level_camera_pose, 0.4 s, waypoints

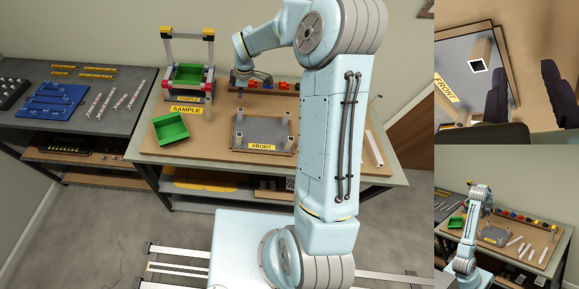R 87 523 569, 0 100 0, 10 0 99, 33. Base. Camera 659, 0 84 55, 100 0 0
R522631392500600500510500599033 B500500500

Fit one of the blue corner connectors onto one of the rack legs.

R521631416500600500510500600033
